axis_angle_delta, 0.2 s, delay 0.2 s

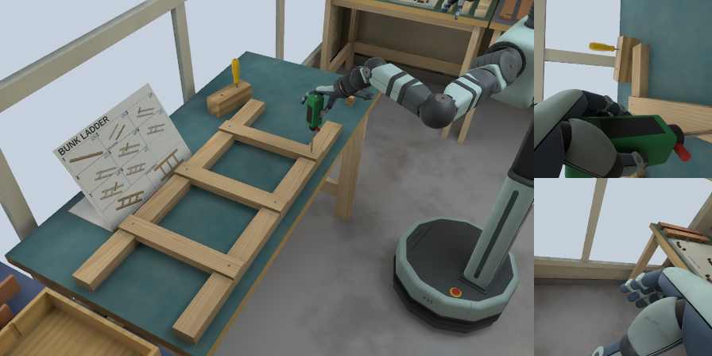R 503 -481 236, 19 42 -89, 91 -42 0, 78, tips 12 -6 104, 18 84 105, 3 84 106, -10 85 103. L 484 496 218, 18 45 -88, -96 26 -6, 36, tips 11 -20 105, 21 -68 106, 3 -69 107, -12 -94 101. Base. Camera -271 1571 1102, 50 -55 -67, -74 -67 0

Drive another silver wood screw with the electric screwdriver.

right position: 0.1 0.0 0.0; rotation: -0.37 0.93 0.03 0.1; thumb: 0.0 -0.1 0.0; index: 0.0 0.0 0.0; ring: 0.0 0.0 0.0
left position: -0.1 0.1 -0.9; rotation: -0.43 0.51 -0.74 0.6; gripper: 2.1; thumb: 0.6 -3.7 -1.6; index: -0.2 1.8 -0.3; middle: 0.0 1.4 -0.3; ring: 0.0 0.1 0.0
base: 0.0 0.0 0.0
